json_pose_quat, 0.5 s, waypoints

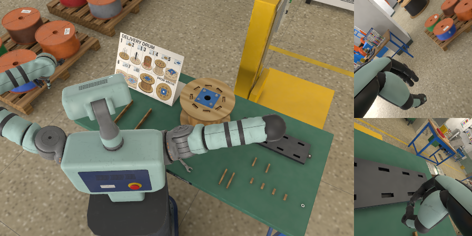R 219 -643 92, 0 -1 -100, 18 -98 1, 4, tips 14 27 90, 15 49 92, 5 38 53. L 398 376 348, 0 0 -100, -41 -91 0, 27, tips 13 -20 104, 18 -59 105, 3 -59 105. Base. Camera -466 -208 1289, 57 -1 -82, -3 -100 -1
{"right": {"position": [0.219, -0.643, 0.092], "rotation": [0.003, 0.996, 0.090, 0.001], "gripper": 0.004, "thumb": [0.014, 0.027, 0.090], "index": [0.015, 0.049, 0.092], "middle": [0.005, 0.038, 0.053]}, "left": {"position": [0.398, 0.376, 0.348], "rotation": [0.000, -0.978, 0.209, -0.001], "gripper": 0.027, "thumb": [0.013, -0.020, 0.104], "index": [0.018, -0.059, 0.105], "middle": [0.003, -0.059, 0.105]}, "base": [0.000, 0.000, 0.000]}

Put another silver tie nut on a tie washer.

{"right": {"position": [0.307, -0.544, 0.186], "rotation": [0.001, 0.929, 0.369, 0.000], "gripper": 0.000, "thumb": [0.016, 0.033, 0.088], "index": [0.016, 0.043, 0.089], "middle": [0.005, 0.037, 0.053]}, "left": {"rotation": [0.000, -0.978, 0.209, -0.002]}, "base": [0.000, 0.000, 0.001]}
